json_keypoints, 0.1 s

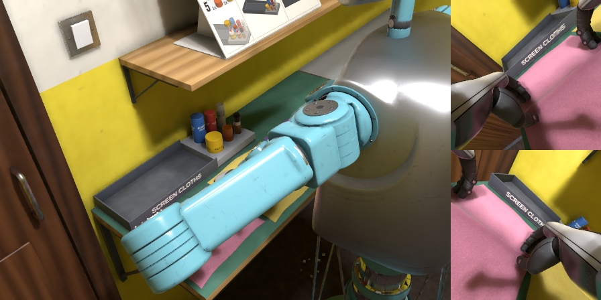R 373 164 15, 2 5 -100, 100 -1 2, 16, tips 16 36 122, 21 64 124, 4 70 124. L 377 356 16, 1 -5 -100, -100 2 -2, 35, tips 15 -21 125, 21 -69 125, 4 -73 125. Base. Camera -217 738 813, 57 -57 -60, -75 -66 -9
{"right": {"points": [370.7, 157.2, 134.4, 355.0, 163.8, 14.2, 391.0, 163.3, 14.9], "thumb": [16.5, 36.3, 121.6], "index": [20.6, 64.5, 123.8], "middle": [4.3, 70.2, 124.3]}, "left": {"points": [374.8, 361.7, 135.4, 349.1, 356.0, 15.1, 404.0, 355.0, 16.0], "thumb": [14.9, -21.0, 124.6], "index": [20.8, -69.3, 125.0], "middle": [3.7, -72.6, 125.3]}, "base": [0.0, 0.0, 0.000]}

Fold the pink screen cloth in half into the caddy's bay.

{"right": {"points": [370.8, 157.3, 133.6, 355.1, 163.9, 13.5, 390.6, 163.4, 14.0], "thumb": [15.9, 34.4, 122.7], "index": [20.5, 65.3, 124.3], "middle": [4.3, 67.0, 123.7]}, "left": {"points": [374.7, 362.4, 133.6, 363.3, 356.3, 13.6, 389.3, 355.8, 14.0], "thumb": [16.9, -41.7, 120.0], "index": [20.8, -58.6, 122.3], "middle": [4.7, -65.2, 123.6]}, "base": [-0.1, 0.1, 0.000]}
